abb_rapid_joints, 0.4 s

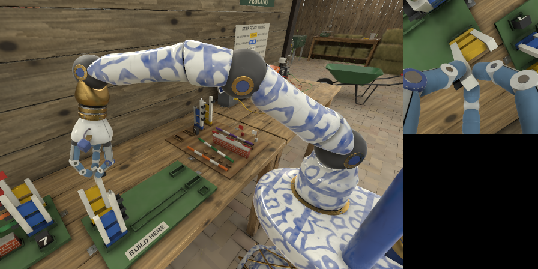R joints -49 49 -19 50 28 75 2, 508 464 1058, -2 27 -96, 87 48 12, 10, tips 0 -14 147, 9 5 146, -12 8 147. Torso joints 553. Base. Camera 37 543 1407, 59 -61 -53, -72 -69 0
MoveAbsJ [-49.2,49.3,-18.6,49.8,28.0,74.7,2.3], vmax, fine, tool0;
g_MoveTo 10.3;
Set_thumb [0.0,-14.4,146.8];
Set_index [9.4,5.4,145.6];
Set_middle [-12.0,7.9,146.5];
Set_torso [553.2];
Set_base [0.0,0.0,0.0];

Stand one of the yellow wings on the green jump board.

MoveAbsJ [-49.3,49.3,-18.4,51.1,28.0,73.5,1.9], vmax, fine, tool0;
g_MoveTo 0.0;
Set_thumb [0.0,-7.5,143.9];
Set_index [8.2,4.8,145.0];
Set_middle [-6.0,-0.6,142.3];
Set_base [0.0,0.2,0.0];
